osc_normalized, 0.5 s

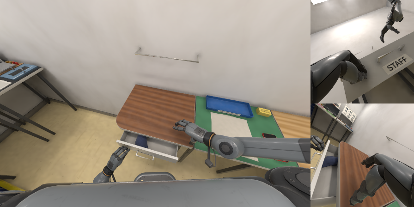R 341 -162 892, 26 20 -94, 70 64 33, 96, tips 17 -13 122, 29 106 124, 6 107 125, -18 107 121. L 314 180 708, 76 -59 -27, -22 17 -96, 0, tips 17 -39 124, 24 -52 125, 6 -50 124, -13 -47 118. Base. Head -2 52. Camera 123 -2 1442, 62 -2 -78, -3 -100 0

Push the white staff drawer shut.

[0.004, 0.006, 0.003, 0.000, 0.000, 0.000, -1.00, 0.000, 0.000, 0.000, 0.000, 0.000, 0.000, 0.000, 0.000, 0.000, 0.000, 0.000, 0.000, 0.504, -0.158, -0.013, -0.022, -0.034, 0.126, 1.00, -0.001, -0.011, -0.008, -0.002, 0.010, -0.006, 0.000, 0.007, -0.006, 0.000, 0.000, 0.000, 0.000, 0.000, 0.000, 0.000, 0.000]
